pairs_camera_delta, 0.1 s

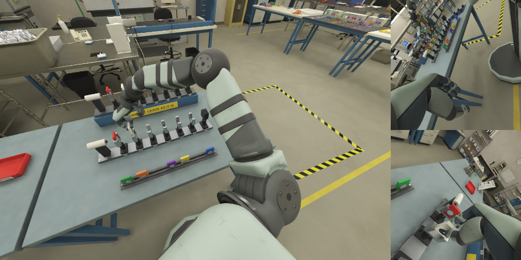R -298 -13 580, 3 62 79, -95 26 -16, 4, tips 12 28 105, 19 44 106, 5 45 106, -9 36 47. L -458 500 160, -2 73 69, -20 67 -71, 30, tips 13 -18 104, 17 -60 105, 3 -60 105, -11 -61 103. Base. Head -41 50. Camera 602, 0 -64 -77

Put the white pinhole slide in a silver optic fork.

R: position x=+0 y=+3 z=+4 rotation rx=+0.0 ry=+0.3 rz=+0.7 grip=-4 thumb thumb_x=+3 thumb_y=+11 thumb_z=-3 index index_x=-1 index_y=-3 index_z=-2 middle middle_x=+0 middle_y=-4 middle_z=-2 ring ring_x=+0 ring_y=+0 ring_z=+0 | L: position x=+0 y=+0 z=+0 grip=-1 thumb thumb_x=-1 thumb_y=+0 thumb_z=+0 index index_x=+0 index_y=+0 index_z=+0 middle middle_x=+0 middle_y=+0 middle_z=+0 ring ring_x=+0 ring_y=+0 ring_z=+0 | base forward=+0 left=+0 turn_left=+0.0
